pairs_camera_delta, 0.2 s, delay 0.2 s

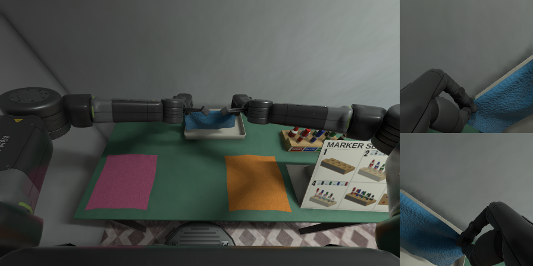R 150 -94 693, -7 36 93, -6 -93 35, 0, tips 11 44 119, 21 42 123, 5 56 121, -10 43 56, -22 42 51. L -48 -97 694, 7 35 93, -9 93 -35, 0, tips 13 -45 119, 23 -43 123, 5 -56 122, -10 -43 56, -22 -42 51. Base. Head 0 52. Camera 678, 0 -61 -79

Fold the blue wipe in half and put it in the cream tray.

R: position x=+19 y=-46 z=+38 rotation rx=+5.6 ry=+0.0 rz=+0.0 thumb thumb_x=+6 thumb_y=+14 thumb_z=-7 index index_x=-3 index_y=-10 index_z=-5 middle middle_x=+0 middle_y=-3 middle_z=-1 ring ring_x=+0 ring_y=+0 ring_z=+0 little little_x=+1 little_y=+0 little_z=+0 | L: position x=+18 y=-45 z=+37 rotation rx=+4.9 ry=-0.2 rz=-0.3 thumb thumb_x=+5 thumb_y=-14 thumb_z=-7 index index_x=-4 index_y=+9 index_z=-5 middle middle_x=+0 middle_y=+6 middle_z=-3 ring ring_x=+0 ring_y=+0 ring_z=+0 little little_x=+1 little_y=+0 little_z=+0 | base forward=+0 left=+0 turn_left=+0.0
